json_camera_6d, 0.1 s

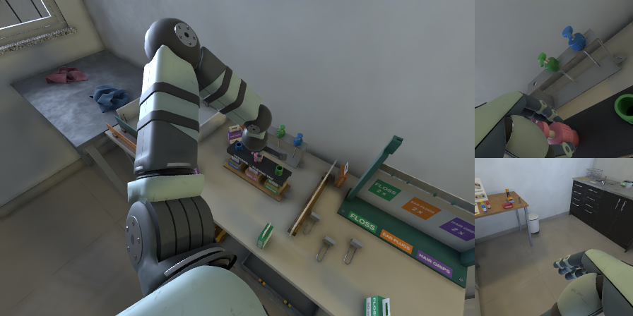R 549 256 34, 68 38 63, -6 89 -46, 81, tips 13 -10 103, 18 89 104, 3 90 105, -11 90 102. L 79 -9 746, -3 64 77, -26 73 -63, 23, tips 12 -20 104, 17 -56 105, 3 -57 105, -10 -52 102. Base. Head 58 50. Camera 1516, 0 -64 -77
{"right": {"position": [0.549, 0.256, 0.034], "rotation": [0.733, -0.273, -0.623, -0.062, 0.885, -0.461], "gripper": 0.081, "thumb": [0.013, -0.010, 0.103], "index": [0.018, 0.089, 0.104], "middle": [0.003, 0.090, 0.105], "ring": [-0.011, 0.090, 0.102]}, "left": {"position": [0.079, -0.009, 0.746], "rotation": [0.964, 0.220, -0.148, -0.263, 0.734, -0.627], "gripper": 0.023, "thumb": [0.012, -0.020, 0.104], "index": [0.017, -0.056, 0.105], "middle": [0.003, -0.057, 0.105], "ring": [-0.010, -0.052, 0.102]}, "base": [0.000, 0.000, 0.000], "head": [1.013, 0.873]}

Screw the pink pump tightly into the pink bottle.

{"right": {"position": [0.548, 0.256, 0.034], "rotation": [0.733, -0.273, -0.623, -0.062, 0.886, -0.460], "gripper": 0.081, "thumb": [0.013, -0.010, 0.103], "index": [0.018, 0.089, 0.104], "middle": [0.003, 0.090, 0.105], "ring": [-0.011, 0.090, 0.102]}, "left": {"position": [0.078, -0.006, 0.746], "rotation": [0.785, 0.488, -0.382, -0.619, 0.598, -0.508], "gripper": 0.009, "thumb": [0.013, -0.040, 0.098], "index": [0.017, -0.045, 0.102], "middle": [0.004, -0.048, 0.102], "ring": [-0.010, -0.052, 0.102]}, "base": [0.000, 0.000, 0.000], "head": [1.013, 0.873]}
